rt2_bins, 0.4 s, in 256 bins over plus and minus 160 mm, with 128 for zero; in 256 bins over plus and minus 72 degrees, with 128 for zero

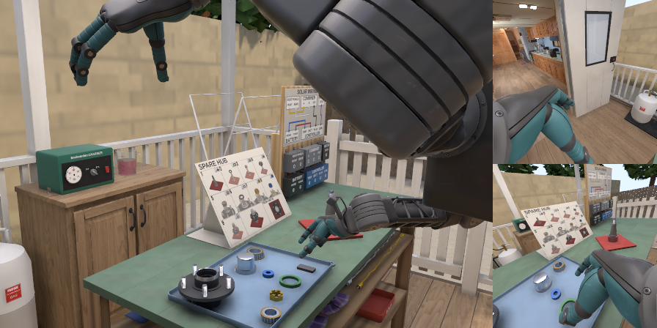R 425 -3 983, 49 45 -75, 68 -73 0, 50, tips 15 2 125, 15 90 125, 6 44 75, -10 40 66. L 336 520 1423, 48 -5 -88, -18 -98 -5, 96, tips 15 12 123, 21 -106 124, 4 -106 125, -13 -107 122. Base. Camera -222 785 1421, 73 -65 -21, -67 -75 2

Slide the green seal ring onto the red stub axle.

0 119 125 94 128 128 128 122 128 129 129 128 128 128 128 128 128 128 128 128 128 128 128 128 128 128 0 128 128 128 128 128 128 128 128 128 128 128 128 128 128 128
